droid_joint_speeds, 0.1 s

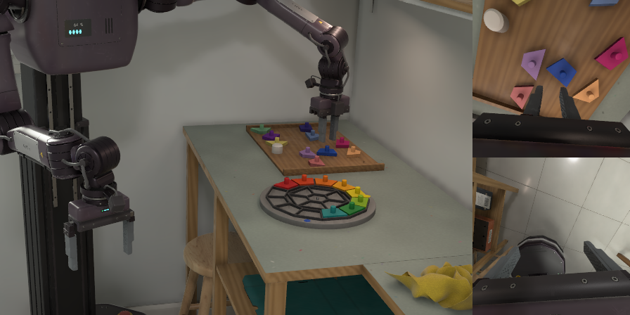R joints 7 -4 -1 92 -24 -100 25, 480 -168 811, 0 0 -100, 0 -100 0, 110. L joints 71 96 -105 70 -59 13 61, 257 686 852, 0 0 -100, 11 99 0, 28. Torso joints 777. Base. Camera 1632 -748 1465, -74 59 -33, 61 79 3

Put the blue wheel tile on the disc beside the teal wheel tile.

[0.00, 0.00, 0.00, 0.00, 0.00, 0.00, 0.00, 0.00, -0.09, 0.00, -0.13, -0.17, 0.18, 0.17, -0.09, 0.74, -0.002, 0.000, 0.000, 0.00]
